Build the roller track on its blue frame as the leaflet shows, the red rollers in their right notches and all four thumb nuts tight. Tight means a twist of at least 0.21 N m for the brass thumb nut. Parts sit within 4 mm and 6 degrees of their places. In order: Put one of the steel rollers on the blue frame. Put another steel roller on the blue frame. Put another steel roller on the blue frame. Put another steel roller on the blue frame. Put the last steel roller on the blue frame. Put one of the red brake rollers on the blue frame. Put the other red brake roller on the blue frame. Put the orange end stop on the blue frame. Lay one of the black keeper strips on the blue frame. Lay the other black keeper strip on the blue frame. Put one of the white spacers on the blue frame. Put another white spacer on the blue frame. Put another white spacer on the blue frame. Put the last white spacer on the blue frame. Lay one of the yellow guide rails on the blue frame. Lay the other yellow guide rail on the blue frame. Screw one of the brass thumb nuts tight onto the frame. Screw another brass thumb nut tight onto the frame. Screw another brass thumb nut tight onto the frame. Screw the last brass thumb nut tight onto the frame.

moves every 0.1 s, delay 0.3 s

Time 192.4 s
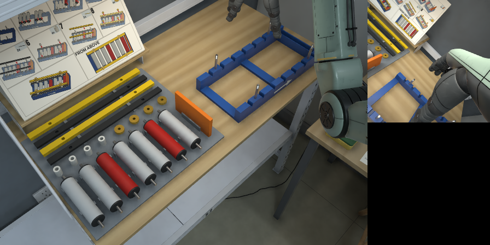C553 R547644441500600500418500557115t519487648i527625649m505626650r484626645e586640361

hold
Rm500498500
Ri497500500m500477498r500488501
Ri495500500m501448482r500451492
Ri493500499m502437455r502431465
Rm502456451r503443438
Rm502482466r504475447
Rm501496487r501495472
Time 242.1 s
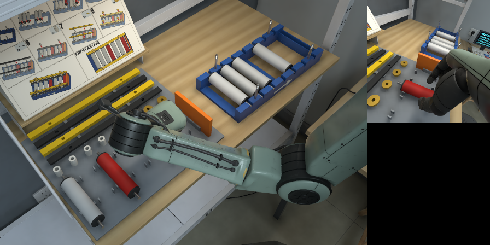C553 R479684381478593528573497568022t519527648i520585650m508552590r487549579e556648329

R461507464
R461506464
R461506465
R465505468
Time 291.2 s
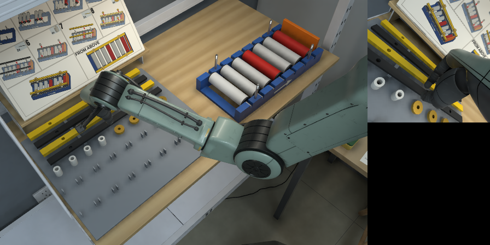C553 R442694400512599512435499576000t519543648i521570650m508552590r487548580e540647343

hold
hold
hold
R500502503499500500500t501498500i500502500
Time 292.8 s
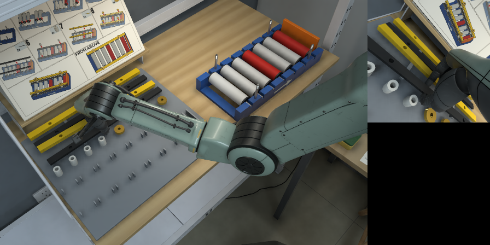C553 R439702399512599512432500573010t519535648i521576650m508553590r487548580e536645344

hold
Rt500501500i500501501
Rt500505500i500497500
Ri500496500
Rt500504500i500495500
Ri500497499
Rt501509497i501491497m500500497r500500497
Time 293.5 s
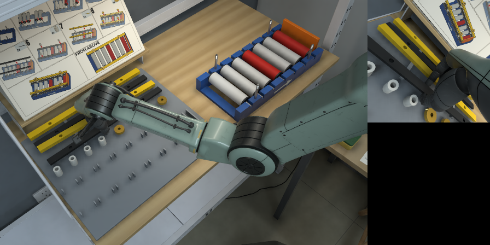C553 R439702399512599512432500573009t519537649i521576650m508552590r487548580e536645344

Rt502516495i503485495m500500496r500500496
Rt502517494i503484494
R500498500t502517495i503483495m500500496r500500497
R500489500m500500496r500500497
R501478501m500500496r500500497
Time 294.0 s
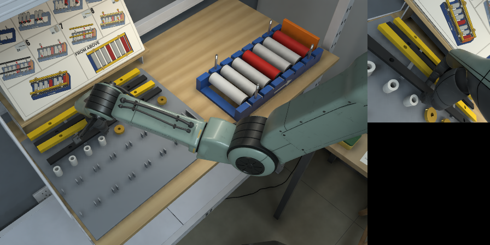C553 R439702399513599511432500573005t519539648i521573650m508553587r487549577e536645344

R505468504500500499500m500500496r500501497
R513464509m500500496r500501497
R526470518501500499500
R539480526m500500497r500501497
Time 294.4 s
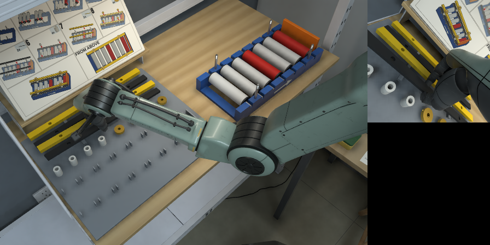C553 R439697400512599512432500573004t519540648i522573650m508553582r487549573e536645344

R545486529
R546487530500501499500m500501498r500501498
R545488530501501498500
R544488530
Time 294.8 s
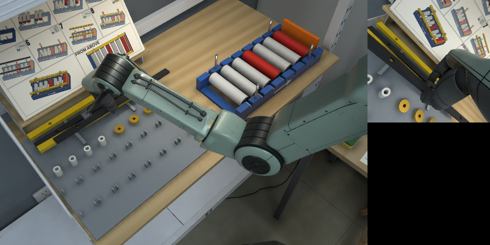C553 R449685407513598513432500573004t519540648i522573650m508553578r487550570e542648346

R545488530501500498500
R545487530
R545489530501501498500
R545490530
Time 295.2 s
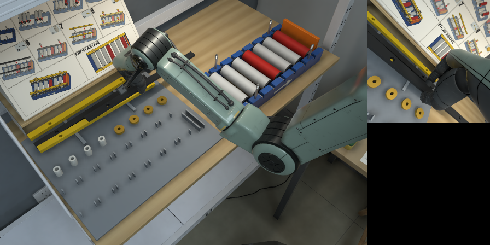C553 R469679420514598513432500574005t519540648i522573650m508554576r487551568e552652348

R545494530
R545498530501500499500
R545500530501501498500
R545500530
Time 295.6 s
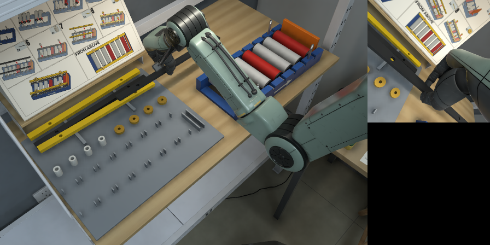C553 R489674433516598514433500574005t519540648i522573650m508554576r487551568e559653352

R545500530501500499500
R545500530502500499500
R545501530
R545500530501501499500t503517495r500501499
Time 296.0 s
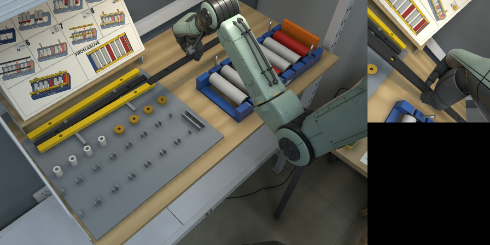C553 R509674447517597515433501574005t519540648i522573650m508554576r487551568e566654355

R543500529
R539502526501501498500
R532505520
R522505515
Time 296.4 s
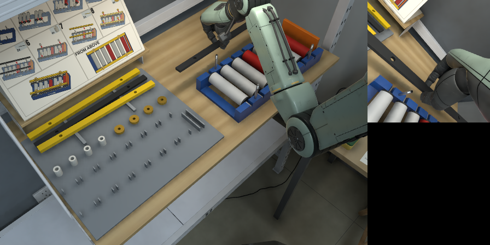C553 R529674460518597516433500574005t519540648i522573650m508554576r487551568e572653360

R511503508
hold
R500500499
hold
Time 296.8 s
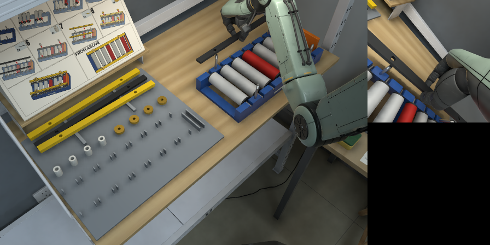C553 R543676470519597517434500575005t520540648i522573650m508554576r487552567e576652364

R500500499501500500500
R501501499502500501500
R501502499502501501500
R501503499503502501500
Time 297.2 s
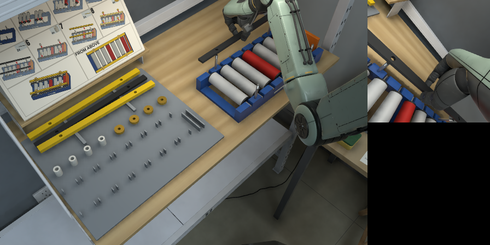C553 R544676470520597517434500575005t520540648i522573650m508554576r487552567e576652364

R501503498503501502500
R501503498
hold
R500500501
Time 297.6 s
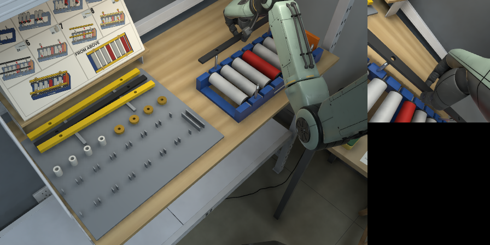C553 R544677470518596520435497576005t520540648i522573650m508554576r487552567e577653362

R500500501
hold
Rt504517495i502483494
hold
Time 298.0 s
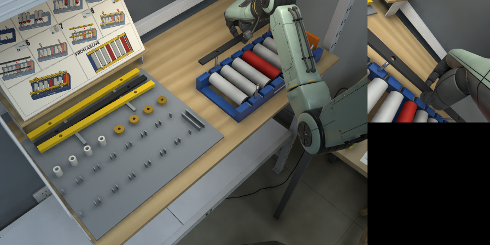C553 R545678470517596521435495576005t520540648i522573650m508554576r487552567e578654360

R500500500500501500500
hold
R500502499
R500503499
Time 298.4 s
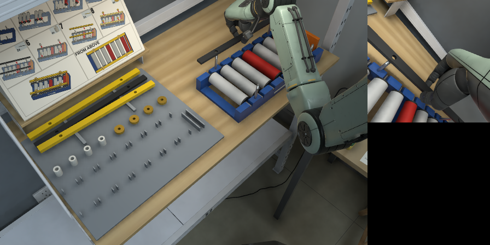C553 R545678470517596521435495576005t521540649i521573650m508554576r487552567e578654360

R500505500
R500505500
hold
Rt501517494
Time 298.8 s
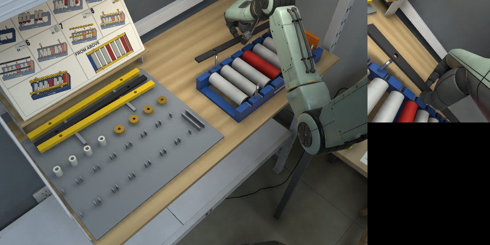C553 R544679470517596521436495576005t522540649i521573650m508554576r487552567e578654360

hold
hold
R500496500
R500492500
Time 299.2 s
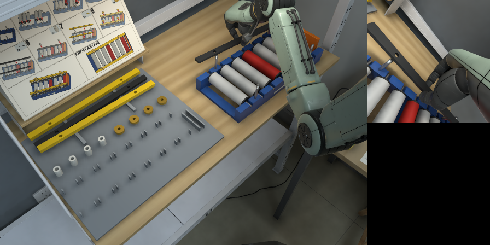C553 R544680470517596521435495576005t521540649i521573650m508554576r487552567e578654360

R500491500
R500493500
R500496500
R500498500
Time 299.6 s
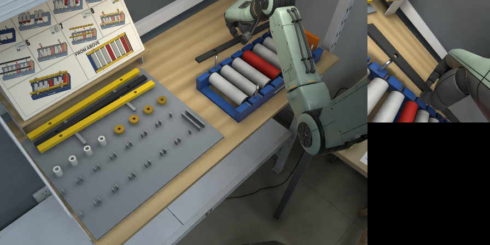C553 R544679470517596521435495576005t521540648i521573650m508554576r487552567e578654360

hold
hold
R500501500499498499500t501517495
R500503500499496499500
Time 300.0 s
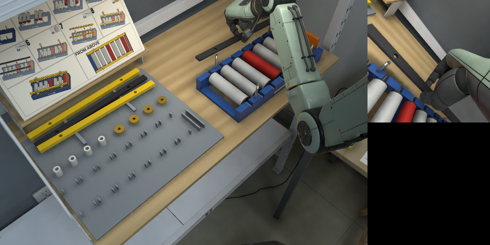C553 R545677470517596521435495576005t521540648i521573650m508554576r487552567e577654361

R500503500500495499500
R501503500500495498500
R500504500499497499500
R500504500
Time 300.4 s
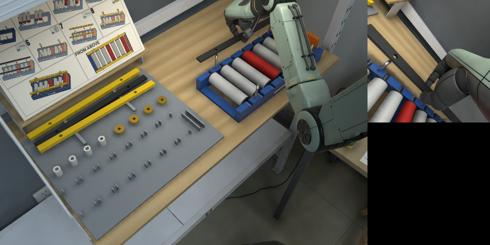C553 R544677470517596521433496574005t520540648i521573650m508554576r487552567e578654361

R500504500
R500505500
hold
hold
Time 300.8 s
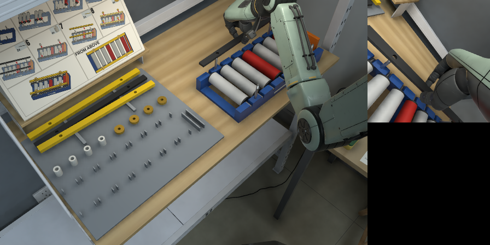C553 R544679470518596521430498571005t520540648i521573650m508554576r487552567e578653362

hold
R500499499
R500496499
R500496500
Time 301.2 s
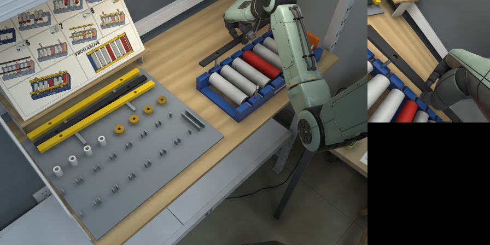C553 R544680470518596521430497571005t520540648i521573650m508554576r487552567e578653362

hold
hold
hold
R500499500501502499500
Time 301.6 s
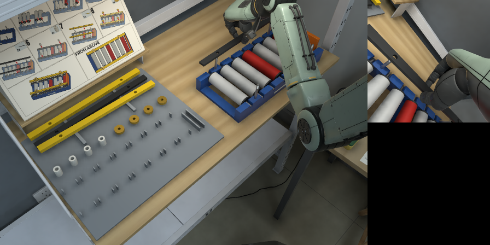C553 R544679470518596521430498571005t520539648i521573650m508554576r487552567e578653362

R500499501501503499500
R499501500
R500503500
R500504500
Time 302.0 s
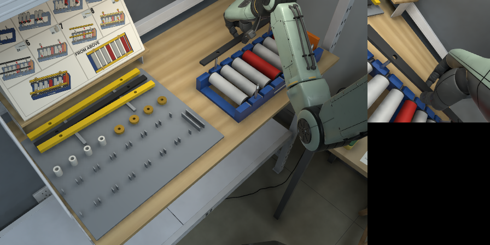C553 R545678470519596521431498572005t520539648i521573650m508554576r487552567e578653362

R500504500
hold
R500501500
hold
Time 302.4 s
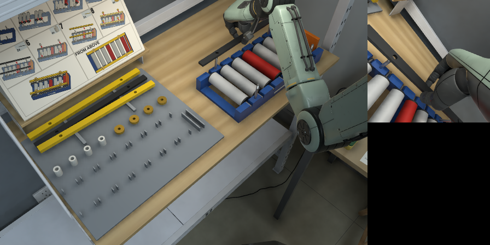C553 R544680470519596521432498573005t520539648i521573650m508554576r487552567e577654361

hold
R500503500500501500500
R500507499t501517495
R500510499
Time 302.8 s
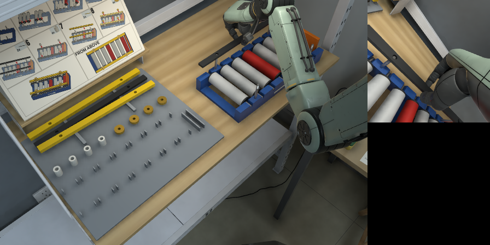C553 R544680470519596521432498573005t520539648i521573650m508554576r487552567e577654361

R500509500
R500505500
hold
hold
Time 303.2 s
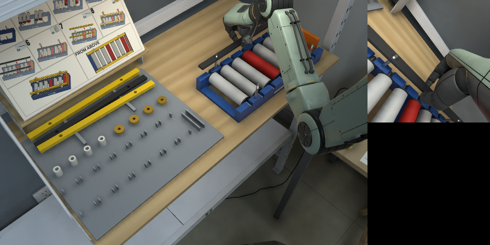C553 R544683470519596521432498574005t520539648i521573650m508554576r487552567e578654360

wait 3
R500501500
R500503500
hold
hold
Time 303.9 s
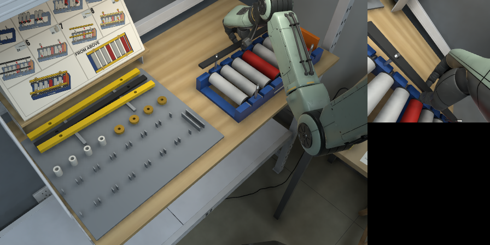C553 R544685470519596521432498574005t520539648i521573650m508554576r487552567e578654360

hold
R499499500
hold
R499501500
R500503500
hold
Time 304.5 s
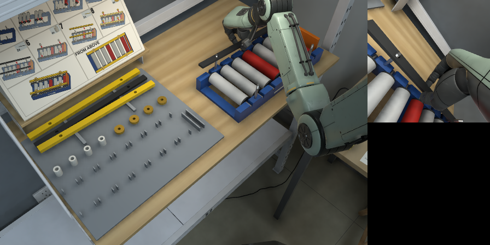C553 R544685470519596521432498574005t520539649i521573650m508554576r487552567e578654359

R500501500
hold
hold
hold
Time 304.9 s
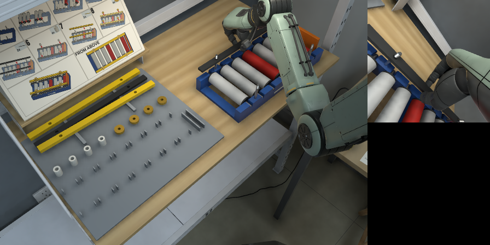C553 R544686470519596521432498574005t520539649i521573650m508554576r487552567e578654359

R500505500500500501500
R500510499499500501500
R500514499499500501500
R500514500499500501500
R500512500
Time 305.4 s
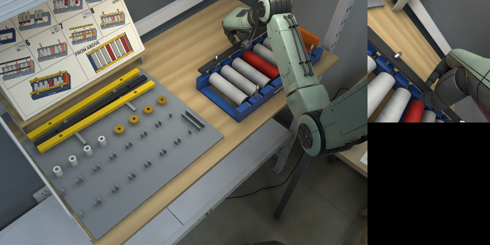C553 R544687470519596521432497574005t520539649i521573650m508554576r487552567e578654359

R500508500
hold
R501502500
hold
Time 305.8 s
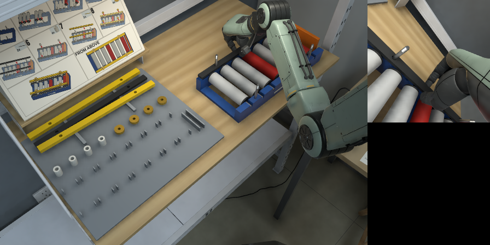C553 R544693470518597519432498574005t519539649i521573650m508554576r487552567e578655358

hold
Rt500512496i502487496
R500501500t500504499i501496499
Rt500499500i500501500
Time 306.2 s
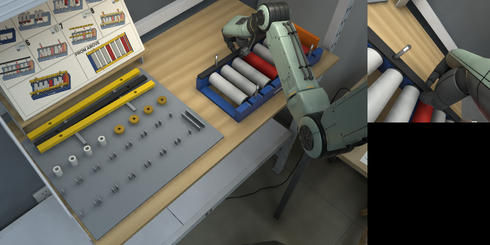C553 R544694470518597519433498574005t520540649i521573650m508554576r487552567e578655358

R501500500
R501499500t500499500
R500496500t500498500i500500499
R500488500t500496500i500502499
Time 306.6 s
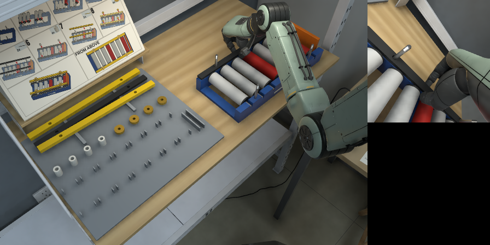C553 R544694470518597519432498574007t520539648i521575650m508554576r487552567e578655358

R499479499500500501500t499495500i499505500m500499503r500499504
R493472495500500502500i499504500m500497505r500498506
R485469490500500503500m500499508r500499506
R474471483500500504500m500500505r500499507
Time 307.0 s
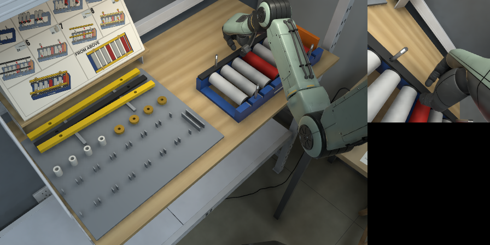C553 R544690470518597519432498574010t520536649i521576650m508554576r487552567e578655358

R466475478500499504500m500500503r500499506
R461483475500499504500m500500503r500499505
R459491473500500505500
R458497472500500505500m500500503
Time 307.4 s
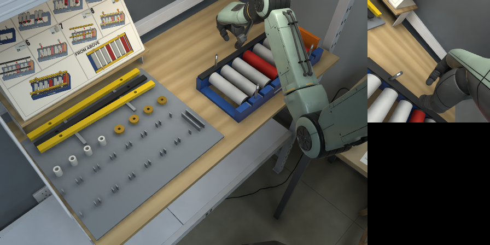C553 R536677464512597520432494573014t520533649i520580650m508552584r487550576e577655358

R458500473500499505500t500501500m500500503
R458505473500499505500
R459509473501499505500m500501502
R459511472501499505500
